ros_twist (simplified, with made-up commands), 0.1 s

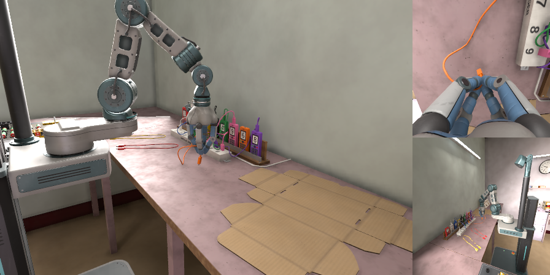R 469 -140 85, 0 0 -100, 70 -72 0, 0, tips 0 -9 161, 11 0 160, 0 10 160, -10 0 161. Base. Camera -42 -921 416, 54 79 -30, 83 -56 1

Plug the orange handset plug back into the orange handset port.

twist: {linear: {x: 0.005, y: -0.002, z: -0.031}, angular: {x: 0.00, y: 0.00, z: 0.00}}
gripper: {position: 0.000}
thumb: {thumb_x: 0.000, thumb_y: 0.000, thumb_z: 0.000}
index: {index_x: 0.000, index_y: 0.000, index_z: 0.000}
middle: {middle_x: 0.000, middle_y: 0.000, middle_z: 0.000}
ring: {ring_x: 0.000, ring_y: 0.000, ring_z: 0.000}
cmd_vel: {linear: {x: 0.000, y: 0.000}, angular: {z: 0.00}}
